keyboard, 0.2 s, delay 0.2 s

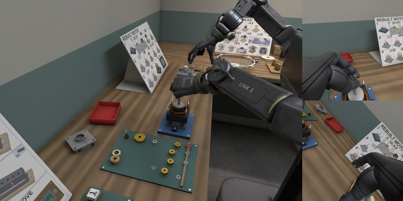R 231 309 864, 0 100 0, -99 0 10, 81, tips 13 -11 103, 20 88 105, 6 90 105, -8 34 56, -18 33 50. L 109 331 625, 2 77 64, 98 11 -16, 2, tips 12 -31 104, 20 -44 105, 5 -45 105, -9 -36 48, -18 -35 43. Base. Camera 482, 1 51 86, 100 -2 0

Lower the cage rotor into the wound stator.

L> f2 x2
